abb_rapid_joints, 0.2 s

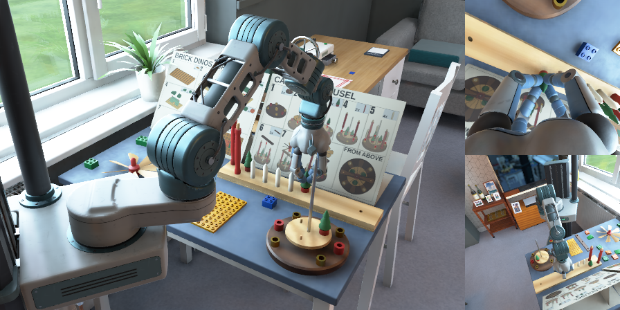R joints 14 -39 45 88 0 47 -80, 623 153 74, 1 0 -100, -26 96 0, 10, tips 0 -12 157, 15 0 157, 0 17 157, -14 0 156. Torso joints 581. Base. Camera 13 -764 757, 33 80 -50, 92 -38 0
MoveAbsJ [13.5,-39.3,44.7,88.2,0.5,46.9,-79.9], vmax, fine, tool0;
g_MoveTo 10.2;
Set_thumb [0.0,-12.2,156.5];
Set_index [15.0,0.0,156.5];
Set_middle [0.0,17.0,157.0];
Set_ring [-14.0,0.0,156.1];
Set_torso [580.9];
Set_base [0.0,0.0,0.0];

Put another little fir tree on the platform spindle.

MoveAbsJ [13.5,-39.2,44.9,88.1,0.5,46.8,-79.9], vmax, fine, tool0;
g_MoveTo 0.0;
Set_thumb [0.0,-3.1,151.5];
Set_index [1.0,0.0,148.5];
Set_middle [0.0,0.0,148.0];
Set_ring [0.0,0.0,148.0];
Set_base [0.2,0.0,0.0];
